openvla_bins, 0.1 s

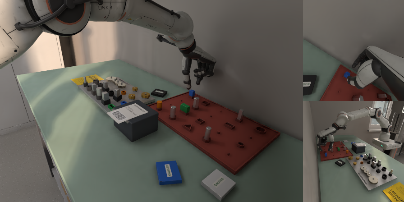R 192 -83 842, 4 85 52, 79 -34 50, 22, tips 21 36 177, 21 97 178, 9 62 105, -14 57 94, -30 55 85. Base. Camera 394, 3 -89 -46

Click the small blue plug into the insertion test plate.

128 131 130 128 128 128 39 128 129 128 128 127 128 128 128 128 128 128 128 128 128 128 128 128 128
